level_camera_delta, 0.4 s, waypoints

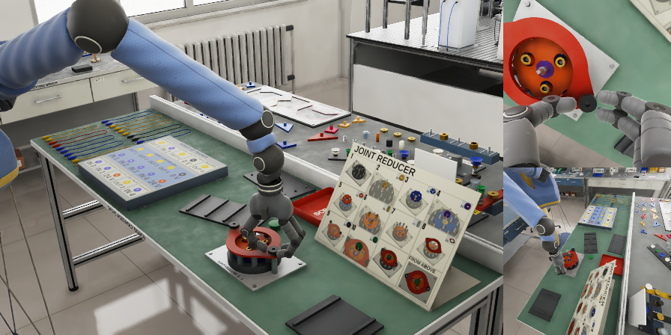R 10 832 1300, 0 100 0, 93 0 -38, 31, tips 0 -28 158, 15 26 161, -15 25 160. Base. Camera 905, -2 41 91, 100 6 0

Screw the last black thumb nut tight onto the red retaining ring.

R500499500499468500499t500500500i500500500m500501500 B500500500
